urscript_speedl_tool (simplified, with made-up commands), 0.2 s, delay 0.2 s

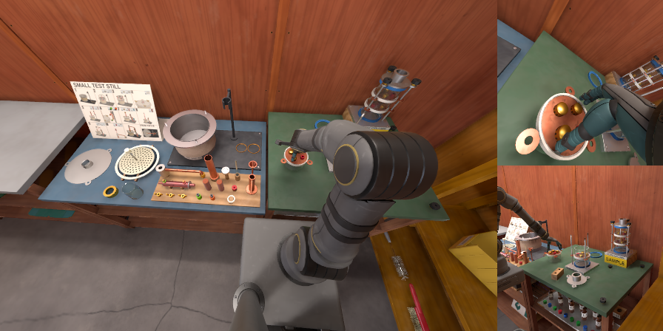R 216 585 448, 1 100 1, 53 -2 84, 81, tips 13 -8 104, 18 86 105, 3 86 105. Base. Camera 667, 0 84 54, 100 0 0

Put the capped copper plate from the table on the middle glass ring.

speedl(in_tool([0.000, 0.000, 0.000, 0.00, 0.00, 0.00]), a=5)
rq_move(0)
set_thumb([0.000, 0.000, 0.000])
set_index([0.000, 0.000, 0.000])
set_middle([0.000, 0.000, 0.000])
set_base([0.000, 0.000, 0.00])
